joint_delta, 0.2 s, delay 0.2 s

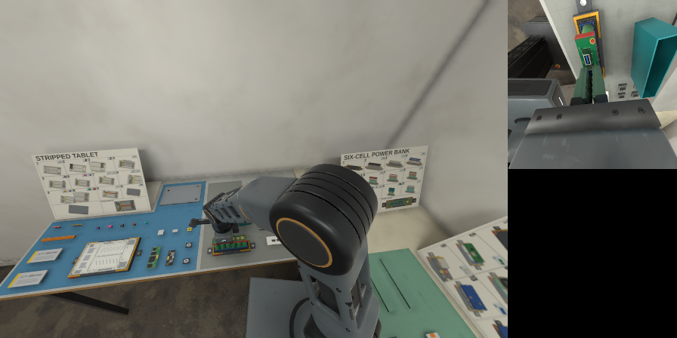R joints -52 17 123 0 40 131, 288 292 925, 0 0 -100, 98 20 0, 6. Torso joints 497. Base. Camera 22 173 1530, 72 6 -69, 8 -100 0

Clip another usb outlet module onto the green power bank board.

R500501499500500500515 B500500500
